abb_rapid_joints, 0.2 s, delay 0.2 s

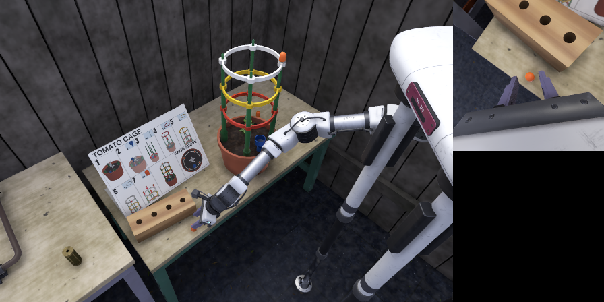R joints -73 73 -108 58 -130 44 64, 99 721 74, -2 57 -82, 100 1 -1, 42. Torso joints 683. Base. Camera -490 553 1153, 67 5 -74, 7 -100 0
MoveAbsJ [-72.8,72.7,-107.7,57.8,-130.0,44.3,64.2], vmax, fine, tool0;
g_MoveTo 42.0;
Set_torso [682.7];
Set_base [0.0,0.0,0.0];

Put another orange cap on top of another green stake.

MoveAbsJ [-74.4,71.1,-107.6,54.3,-130.2,42.5,63.6], vmax, fine, tool0;
Set_base [0.1,0.0,0.0];
